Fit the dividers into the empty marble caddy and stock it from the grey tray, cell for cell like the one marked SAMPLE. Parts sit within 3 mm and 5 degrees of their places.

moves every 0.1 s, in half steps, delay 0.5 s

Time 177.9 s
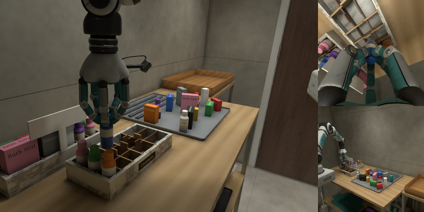C519 R473554365501600500454500411015t500485646i515495646m509512647r491513646l485495646e564446375

hold
Ri482506489m489483488r511485490l518506489
R502498500
Rt500510495i486505492m491487491r508489492l514504492
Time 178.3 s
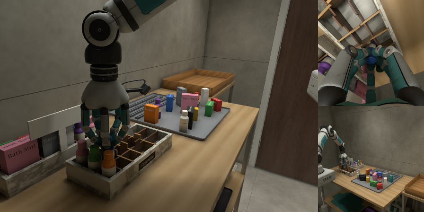C519 R473565365501600500454501411015t500485646i515495646m509512647r491512646l485495646e561451374

R504500501t500504498i495502497m497495497r503496497l505501497
Rt500499500i501500500m500501500r499500500l499500500
Rr500501500
Rt500499500m500501500r500501500
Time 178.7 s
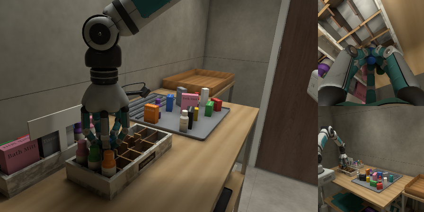C519 R473565365501600500454501411015t500484646i515495646m509512647r491512646l485495646e561451374

Ri501500500m500501500r500501500l499500500
Rt500497500i503499500m502502500r498502500l497499500
Rt500497499i503499499m502502499r498502499
hold
R502496500t500499500i501500500m501502500r499501500
Ri501500501
Rr500501501
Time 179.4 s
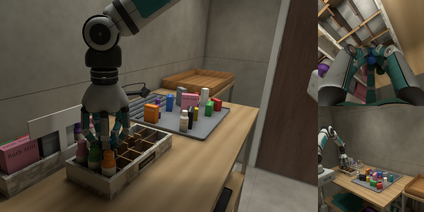C519 R473565365501600500454501411020t500482647i517494647m510515647r489515647l482495647e561451374

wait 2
R502482500t500496500i503499500m502503500r498503500l496498500
R502468500t500493500i507498500m504506500r496506500l493497500
R504456501t500492500i507497500m505506500r495506500l493497500
R507454506t500495500r497504500
R516458527m502502500
